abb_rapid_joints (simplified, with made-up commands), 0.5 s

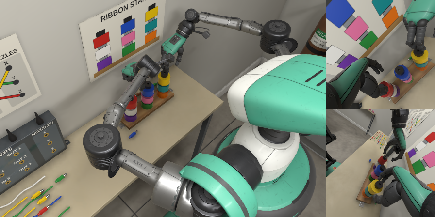R joints 92 49 -100 69 134 -71 -73, 527 -223 202, -7 7 -100, 10 99 6, 46, tips 15 17 124, 23 77 125, 6 77 125, -10 40 66, -22 39 60. L joints 87 21 -90 90 54 -69 63, 542 -36 213, 0 -1 -100, -98 22 0, 46, tips 15 -16 125, 24 -78 126, 6 -77 125, -10 -40 66, -21 -39 59. Torso joints 363. Base. Camera -38 484 1081, 39 -46 -80, -71 -70 7
T_ROB_R: MoveAbsJ [92.4,49.2,-99.9,69.3,134.2,-70.8,-73.4], v10, fine, tool0;
T_ROB_R: g_MoveTo 45.7;
T_ROB_R: Set_thumb [14.9,16.6,124.5];
T_ROB_R: Set_index [23.4,77.0,125.2];
T_ROB_R: Set_middle [6.0,77.5,125.0];
T_ROB_R: Set_ring [-9.7,40.1,65.9];
T_ROB_R: Set_little [-21.5,39.3,59.9];
T_ROB_L: MoveAbsJ [87.5,21.2,-89.8,90.4,53.9,-69.4,63.1], v10, fine, tool0;
T_ROB_L: g_MoveTo 46.0;
T_ROB_L: Set_thumb [15.3,-16.3,124.6];
T_ROB_L: Set_index [23.7,-77.7,125.7];
T_ROB_L: Set_middle [6.0,-76.9,125.1];
T_ROB_L: Set_ring [-9.6,-40.4,65.6];
T_ROB_L: Set_little [-20.9,-39.4,59.3];
Set_torso [363.2];
Set_base [0.0,0.0,0.0];

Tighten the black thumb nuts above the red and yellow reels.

T_ROB_R: MoveAbsJ [90.7,37.4,-97.5,55.9,132.0,-84.2,-92.3], v150, fine, tool0;
T_ROB_R: g_MoveTo 45.4;
T_ROB_R: Set_thumb [15.0,16.4,124.5];
T_ROB_R: Set_index [23.4,76.5,125.7];
T_ROB_R: Set_middle [5.9,76.7,125.2];
T_ROB_R: Set_ring [-10.5,40.2,66.3];
T_ROB_R: Set_little [-21.4,39.4,59.9];
T_ROB_L: MoveAbsJ [87.9,17.3,-89.7,88.8,50.0,-84.0,82.9], v40, fine, tool0;
T_ROB_L: Set_thumb [15.4,-16.2,124.5];
T_ROB_L: Set_index [23.6,-77.6,125.8];
T_ROB_L: Set_middle [6.0,-77.1,125.2];
T_ROB_L: Set_little [-20.7,-39.4,59.4];
Set_base [0.0,0.1,0.0];
